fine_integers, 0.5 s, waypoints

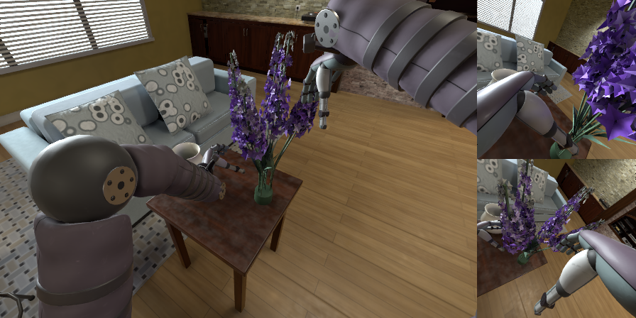R 524 -205 609, 0 0 -100, 100 0 0, 114, tips 15 -24 137, 21 109 141, 4 109 141, -13 110 136, -28 111 118. L 669 -6 334, 46 -77 -45, -88 -46 -11, 114, tips 15 24 137, 21 -109 141, 4 -109 140, -13 -110 136, -28 -111 118. Camera 57 -4 853, 76 -3 -65, -4 -100 0
52365,-20532,60927,-22207,-22209,14,11420,1511,-2437,13742,2106,10920,14064,394,10946,14055,-1255,10998,13595,-2808,11107,11815,66896,-619,33412,19637,-12832,12929,11420,1508,2440,13740,2104,-10928,14061,400,-10938,14049,-1253,-11004,13593,-2806,-11111,11813

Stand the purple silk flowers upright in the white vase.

52316,-20608,60903,-22209,-22217,7,11420,1511,-2436,13742,2106,10920,14064,394,10946,14055,-1255,10998,13595,-2808,11107,11815,67430,-6986,25385,18449,-9748,17371,11420,1504,2437,13741,2105,-10923,14063,399,-10931,14050,-1255,-10998,13595,-2807,-11108,11815
